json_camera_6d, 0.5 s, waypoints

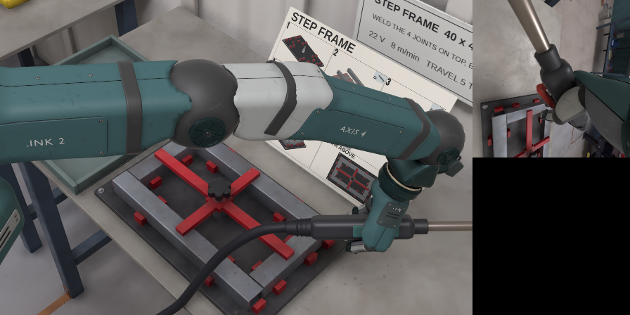R 190 118 1013, -36 16 92, -20 95 -24, 2, tips 13 27 125, 18 48 119, 5 40 101. Base. Camera 1886, 1 -68 -73
{"arm": {"position": [0.190, 0.118, 1.013], "rotation": [0.913, 0.269, 0.307, -0.199, 0.950, -0.239], "gripper": 0.002, "thumb": [0.013, 0.027, 0.125], "index": [0.018, 0.048, 0.119], "middle": [0.005, 0.040, 0.101]}, "base": [0.000, 0.000, 0.000]}

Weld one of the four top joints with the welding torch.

{"arm": {"position": [0.190, 0.117, 1.007], "rotation": [0.903, 0.284, 0.322, -0.212, 0.947, -0.241], "gripper": 0.000, "thumb": [0.017, 0.033, 0.124], "index": [0.019, 0.045, 0.120], "middle": [0.006, 0.031, 0.089]}, "base": [0.000, 0.000, 0.000]}
